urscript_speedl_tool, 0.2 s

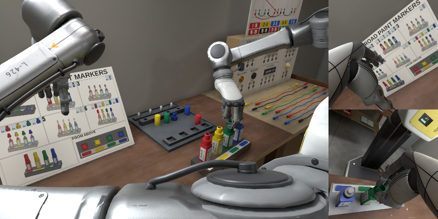R 236 400 730, 0 100 0, 23 0 -97, 11, tips 16 38 134, 26 63 135, 7 67 135, -11 46 61. L -250 256 558, 0 100 0, 61 0 -79, 104, tips 9 10 133, 25 -112 135, 7 -113 135, -11 -113 131. Base. Camera 530, 1 44 90, 100 -3 0

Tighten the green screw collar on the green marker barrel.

speedl(in_tool([0.001, 0.002, 0.001, -0.01, 0.01, 2.07]), a=5) # right
rq_move(255) # right
set_thumb([0.000, -0.005, 0.000]) # right
set_index([0.000, 0.000, 0.000]) # right
set_middle([-0.001, -0.005, -0.003]) # right
set_ring([0.000, 0.000, 0.000]) # right
speedl(in_tool([0.002, 0.000, 0.000, 0.00, 0.00, 0.00]), a=5) # left
rq_move(0) # left
set_thumb([0.000, 0.000, 0.000]) # left
set_index([0.000, 0.000, 0.000]) # left
set_middle([0.000, 0.000, 0.000]) # left
set_ring([0.000, 0.000, 0.000]) # left
set_base([0.000, 0.000, 0.00])
